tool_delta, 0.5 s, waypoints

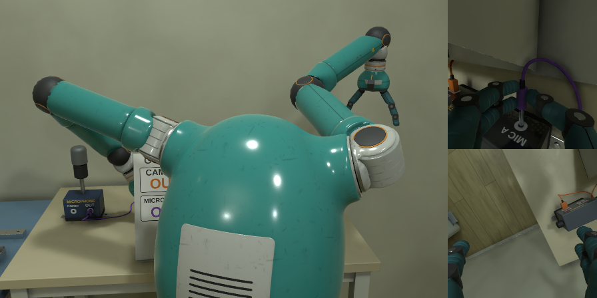R 437 344 1339, 0 100 0, -94 0 34, 126, tips 0 -75 146, 12 74 147, -12 74 147. L -196 641 1322, 53 85 4, -85 53 -5, 7, tips 0 12 145, 12 -12 146, -12 -12 146. Base. Camera 687, 0 31 95, 100 1 0

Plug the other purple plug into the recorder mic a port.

R500500500 L487500500500500500493t500481491i500517492m500514494 B500500500
